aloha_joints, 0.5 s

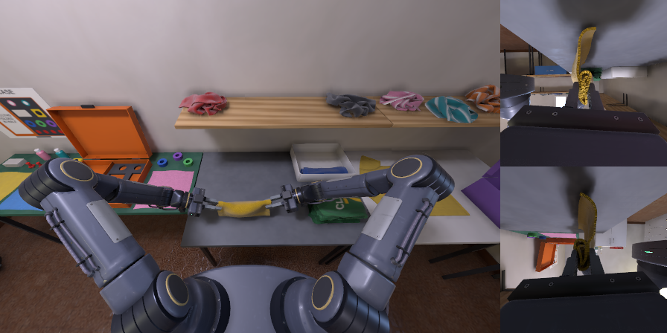R joints 30 53 17 105 39 49 31, 424 -79 112, -4 91 -42, -99 -9 -10, 20. L joints 35 48 11 107 43 54 25, 415 139 111, 5 -91 -41, 99 0 10, 17. Torso joints 522. Base. Head 0 48. Camera 51 0 774, 67 0 -74, 0 -100 0
[0.612, 0.840, 0.198, 1.874, 0.744, 0.937, 0.439, 0.15, 0.520, 0.918, 0.295, 1.837, 0.688, 0.853, 0.541, 0.18, 0.522, 0.000, 0.000, 0.000, 0.002, 0.837]

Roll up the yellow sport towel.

[0.688, 0.938, 0.151, 2.023, 0.772, 0.725, 0.284, 0.14, 0.615, 1.016, 0.267, 1.993, 0.689, 0.633, 0.420, 0.17, 0.522, 0.000, 0.000, 0.000, 0.005, 0.836]
